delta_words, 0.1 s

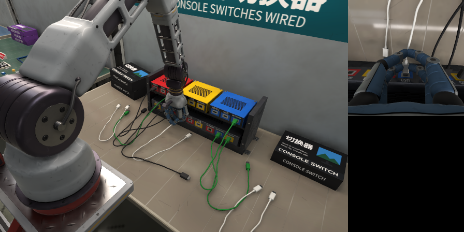R 21 610 792, 3 100 0, -84 2 54, 0, tips 19 -1 146, 18 8 147, -18 12 145, -18 -14 145. Base. Camera 1481, 1 59 80, 100 -2 0

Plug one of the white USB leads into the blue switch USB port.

R right 2 away 3t500538467i500448449m500451458r500549459 B500500500
